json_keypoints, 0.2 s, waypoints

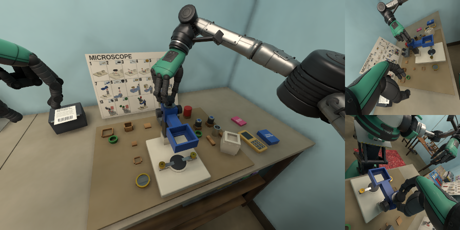R 536 -112 231, 0 -1 -100, -63 78 -1, 27, tips 14 28 124, 24 71 125, 6 68 125, -10 40 63, -21 40 56. L 430 164 297, 0 1 -100, -66 75 0, 39, tips 15 -20 124, 24 -73 126, 6 -74 126, -10 -40 66, -22 -39 59. Base. Head -14 26. Camera 183 -22 440, 76 -22 -61, -24 -97 5
{"right": {"points": [536.1, -110.5, 351.0, 550.7, -129.7, 231.1, 521.6, -93.3, 230.8], "thumb": [14.4, 27.7, 123.7], "index": [23.9, 70.8, 124.8], "middle": [6.2, 68.0, 125.1], "ring": [-9.8, 40.0, 62.6], "little": [-20.8, 39.5, 56.1]}, "left": {"points": [430.0, 162.6, 416.6, 411.1, 185.6, 296.7, 449.8, 141.6, 296.5], "thumb": [15.5, -19.7, 124.4], "index": [23.6, -72.9, 125.6], "middle": [6.0, -73.6, 125.8], "ring": [-9.6, -40.0, 66.0], "little": [-21.6, -39.1, 59.4]}, "base": [0.0, 0.0, 0.000], "head": [-0.250, 0.452]}

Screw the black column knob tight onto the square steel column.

{"right": {"points": [535.3, -110.9, 351.5, 542.2, -126.8, 231.7, 529.7, -97.4, 231.3], "thumb": [15.7, 37.0, 121.4], "index": [23.4, 67.4, 124.1], "middle": [6.1, 61.5, 123.3], "ring": [-9.9, 40.0, 60.4], "little": [-20.8, 39.5, 54.2]}, "left": {"points": [429.7, 162.1, 416.8, 410.8, 185.1, 297.0, 449.5, 141.1, 296.7], "thumb": [15.6, -19.7, 124.4], "middle": [6.0, -73.5, 125.8], "ring": [-9.6, -40.0, 66.1], "little": [-21.5, -39.1, 59.4]}, "base": [-0.1, -0.2, 0.000], "head": [-0.249, 0.453]}
